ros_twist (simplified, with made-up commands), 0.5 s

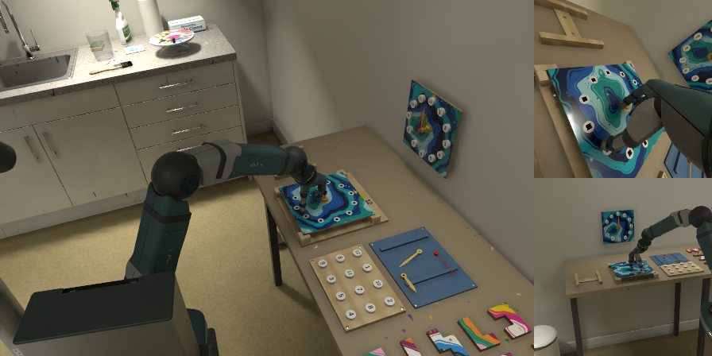R 416 -471 42, -6 8 -100, 58 -81 -10, 46, tips 16 0 124, 19 78 126, 6 43 74. Base. Camera -504 -276 872, 79 -5 -61, -13 -99 -9

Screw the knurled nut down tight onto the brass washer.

twist: {linear: {x: -0.023, y: -0.049, z: 0.010}, angular: {x: 0.01, y: 0.01, z: -0.07}}
gripper: {position: 0.063}
thumb: {thumb_x: 0.000, thumb_y: 0.000, thumb_z: 0.000}
index: {index_x: -0.004, index_y: 0.021, index_z: -0.006}
middle: {middle_x: 0.000, middle_y: 0.000, middle_z: 0.000}
cmd_vel: {linear: {x: 0.000, y: 0.000}, angular: {z: 0.004}}
